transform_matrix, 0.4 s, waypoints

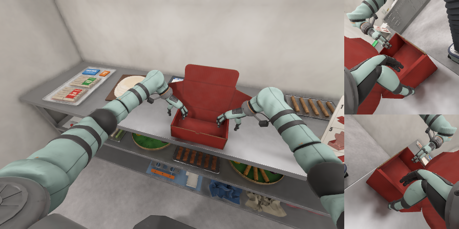R 583 -67 939, 0 0 -100, 1 100 0, 60, tips 13 4 105, 18 76 106, 3 76 105. L 581 178 939, 0 -1 -100, -1 100 -1, 58, tips 12 -4 105, 18 -75 106, 3 -75 105. Base. Head 19 41. Camera 108 28 1440, 67 24 -70, 32 -95 -2
right matrix: -1.000 0.010 0.002 0.583 0.010 1.000 -0.001 -0.067 -0.002 -0.001 -1.000 0.939; gripper: 0.060; thumb: 0.013 0.004 0.105; index: 0.018 0.076 0.106; middle: 0.003 0.076 0.105
left matrix: -1.000 -0.011 0.004 0.581 -0.011 1.000 -0.006 0.178 -0.004 -0.006 -1.000 0.939; gripper: 0.058; thumb: 0.012 -0.004 0.105; index: 0.018 -0.075 0.106; middle: 0.003 -0.075 0.105
base: 0.000 0.000 0.000
head: 0.331 0.719

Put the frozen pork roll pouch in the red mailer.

right matrix: -0.962 0.271 0.041 0.549 0.274 0.952 0.136 -0.072 -0.002 0.142 -0.990 1.014; gripper: 0.081; thumb: 0.013 -0.009 0.104; index: 0.018 0.090 0.104; middle: 0.003 0.090 0.105
left matrix: -0.959 -0.280 0.044 0.547 -0.284 0.949 -0.140 0.183 -0.002 -0.147 -0.989 1.013; gripper: 0.081; thumb: 0.013 0.011 0.104; index: 0.018 -0.089 0.105; middle: 0.003 -0.090 0.105
head: 0.328 0.720
